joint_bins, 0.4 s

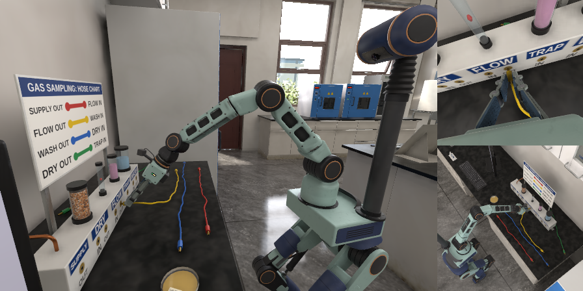R joints 0 39 -17 88 39 18 -35, 747 -137 61, 63 -9 -77, -14 -99 0, 14. Torso joints 213. Base. Camera 619 618 456, -26 -93 -25, -96 26 2

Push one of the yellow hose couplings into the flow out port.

127 129 127 125 127 130 130 0 128 128 128 128
